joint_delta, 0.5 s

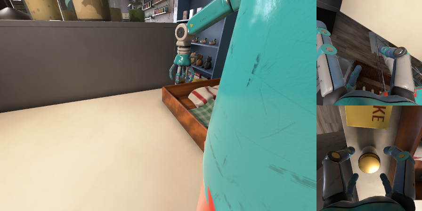R joints 34 92 -64 70 -73 62 67, 342 -690 68, 0 0 -100, -9 100 0, 84, tips 0 -49 123, 49 0 123, 0 48 123, -48 0 123. L joints 113 64 -108 127 -73 63 22, 350 202 228, 0 -1 -100, 59 -81 1, 58, tips 0 35 123, 97 0 108, 0 -36 123, -96 0 108. Torso joints 528. Base. Head -59 31. Camera 122 -77 294, 43 -73 -52, -86 -51 0

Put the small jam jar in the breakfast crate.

R488471495477494479495501t500500500i500500501m500500501r500500500 Lt500500500i499500500m500500500r501500500
